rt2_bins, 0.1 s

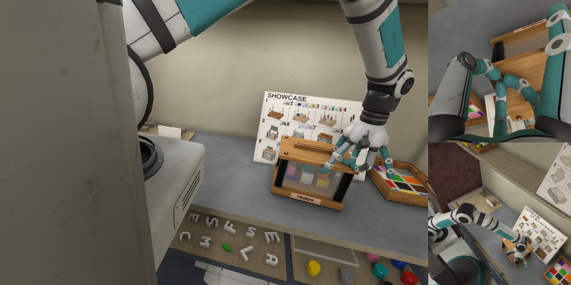R 465 -487 164, 0 0 -100, 98 21 0, 8, tips 0 -11 132, 94 -31 143, 10 8 133, -5 11 132, -95 -31 143. Base. Camera -133 -192 486, 86 20 -46, 25 -97 6

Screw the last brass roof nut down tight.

0 128 128 128 128 128 128 255 128 124 132 128 128 128 132 131 132 126 132 132 128 128 128 128 128 128
